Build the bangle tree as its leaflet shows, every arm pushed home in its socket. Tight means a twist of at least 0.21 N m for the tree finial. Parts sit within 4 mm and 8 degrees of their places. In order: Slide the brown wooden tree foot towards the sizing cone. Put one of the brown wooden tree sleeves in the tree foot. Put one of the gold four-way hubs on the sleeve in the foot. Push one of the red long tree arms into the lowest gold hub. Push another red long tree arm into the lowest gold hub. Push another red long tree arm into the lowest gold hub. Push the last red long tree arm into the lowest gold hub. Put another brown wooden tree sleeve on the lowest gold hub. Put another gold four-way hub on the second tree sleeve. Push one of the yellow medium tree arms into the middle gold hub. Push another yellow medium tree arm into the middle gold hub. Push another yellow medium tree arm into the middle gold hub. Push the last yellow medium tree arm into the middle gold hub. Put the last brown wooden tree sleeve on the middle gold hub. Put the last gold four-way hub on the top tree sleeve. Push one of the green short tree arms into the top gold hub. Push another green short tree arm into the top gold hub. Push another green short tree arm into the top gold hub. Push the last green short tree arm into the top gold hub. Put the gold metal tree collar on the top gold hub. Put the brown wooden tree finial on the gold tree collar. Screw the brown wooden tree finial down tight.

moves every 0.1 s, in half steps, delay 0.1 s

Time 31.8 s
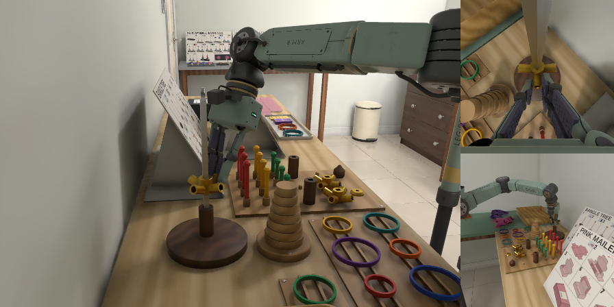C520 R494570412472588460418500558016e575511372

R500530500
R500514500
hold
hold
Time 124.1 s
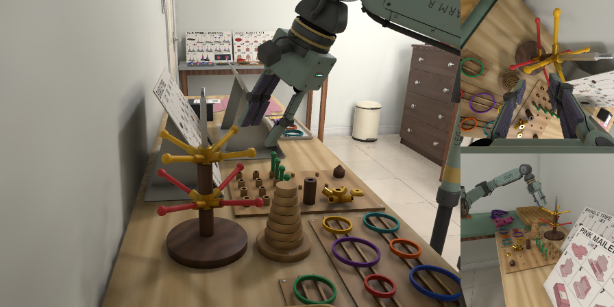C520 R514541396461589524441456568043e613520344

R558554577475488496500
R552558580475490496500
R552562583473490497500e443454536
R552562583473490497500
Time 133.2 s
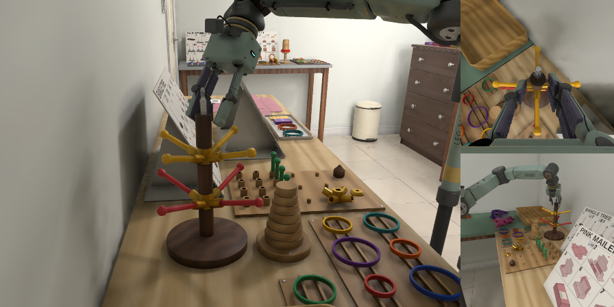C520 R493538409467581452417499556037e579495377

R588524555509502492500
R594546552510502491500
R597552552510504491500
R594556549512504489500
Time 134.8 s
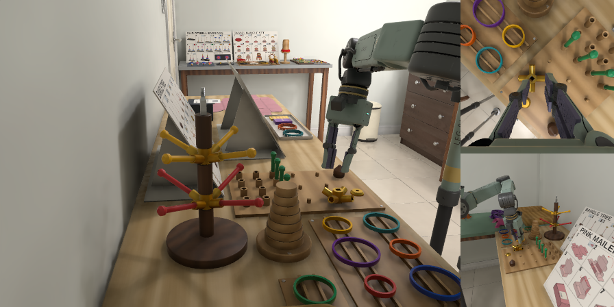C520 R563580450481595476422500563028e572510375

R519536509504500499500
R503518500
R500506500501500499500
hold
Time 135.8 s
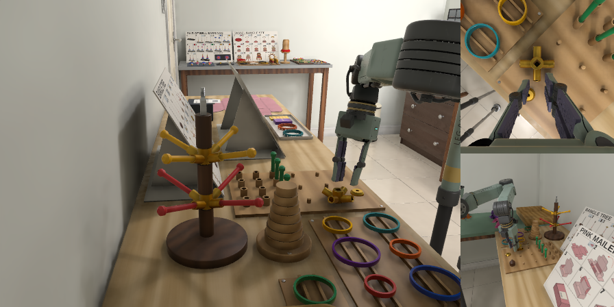C520 R569588453483596479423500563028e570514378

hold
R497514497
R496528493
R495532491500502500500
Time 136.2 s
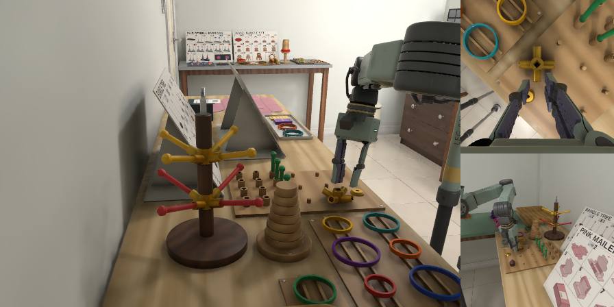C520 R568590453483596479423500563028e570514377

R496528493
R497516497
R499506499
hold
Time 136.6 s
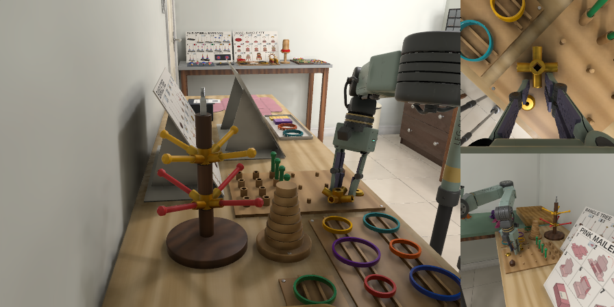C520 R568594452482596479423500564028e570517376

R500500500500500500472
hold
hold
hold
hold
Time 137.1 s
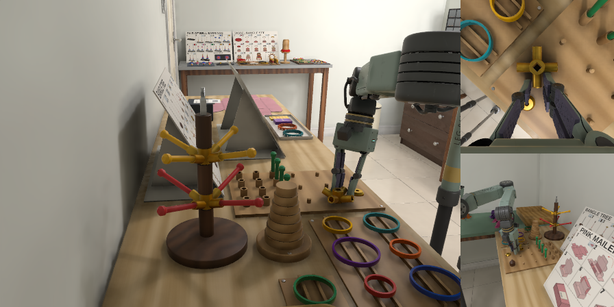C520 R568594452482596479423500564018e570517376

hold
hold
hold
R500478500e504496496
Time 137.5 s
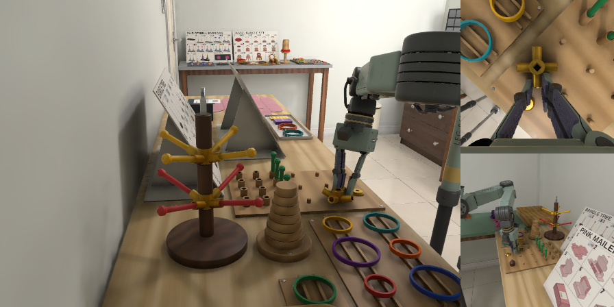C520 R568594452482596479423500564016e570517376

R496456498
R475434485500498500500
R452424471
R432422459500496500500
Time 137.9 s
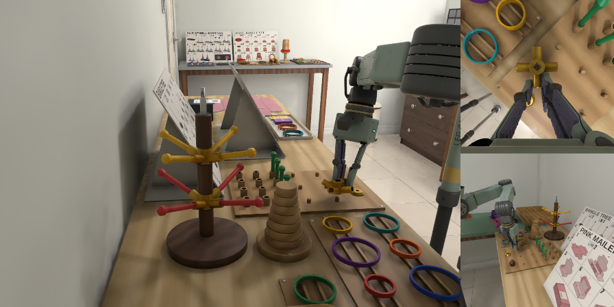C520 R566586451482596479423500564016e572514374

R424426453500496500500
R420430451499496501500
R417428451499496501500e526486478
R417428454499496501500
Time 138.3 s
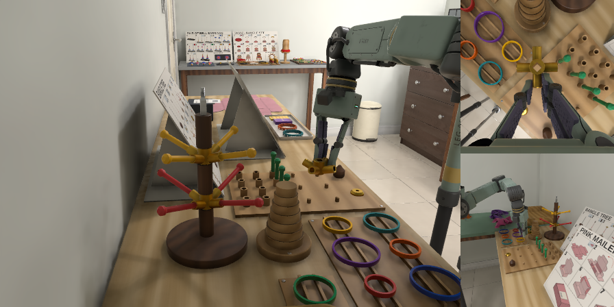C520 R551571442484596479421500562016e581508366

R417426454
R418426455499498501500
R420426457499496501500
R420426457
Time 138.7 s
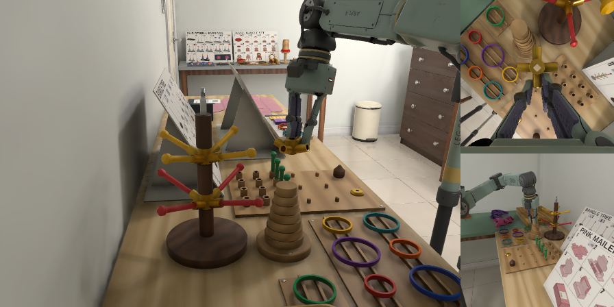C520 R534556432484596479420500560016e584505365

R421424458499498501500
R421422461
R422422463500498503500
R421422461e480478535
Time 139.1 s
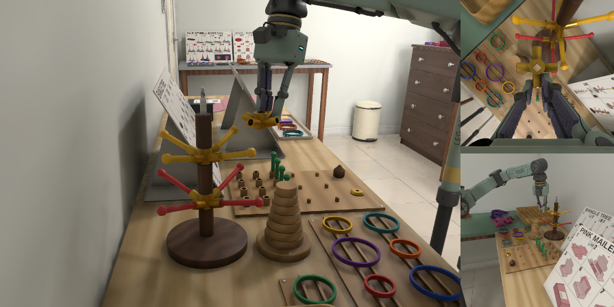C520 R519542424485597478419501558016e583499369

R421422461497498503500
R424428464497498503500
R432438467
R450462475499498501500
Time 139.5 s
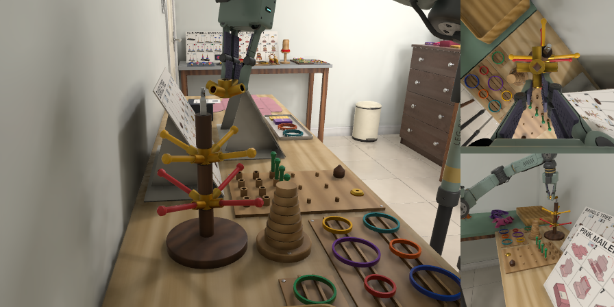C520 R503526416485597478418500557016e579495377

R471488486
R486500497
hold
hold
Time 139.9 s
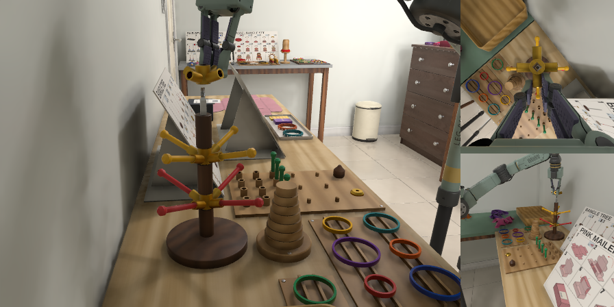C520 R494519412485596478417500556016e576493383

hold
R500504500499500501500
R500508500500502503500
R500516497
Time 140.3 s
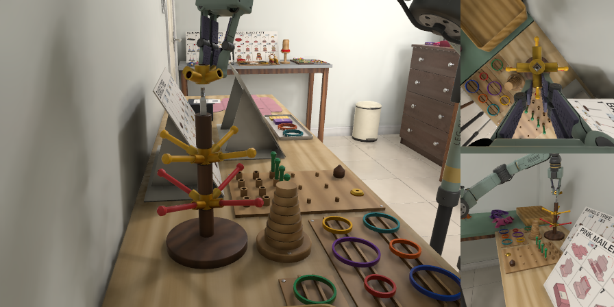C520 R494520412485596477417500556016e576493382

R500522497
R500526500
R500528503
R500534500
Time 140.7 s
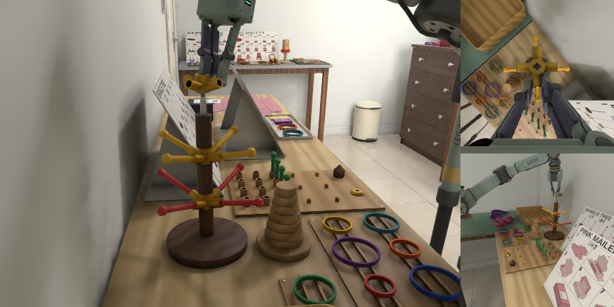C520 R494524412484596478418499557016e576495380

R500538500
R500532500
R500526500
R500514500
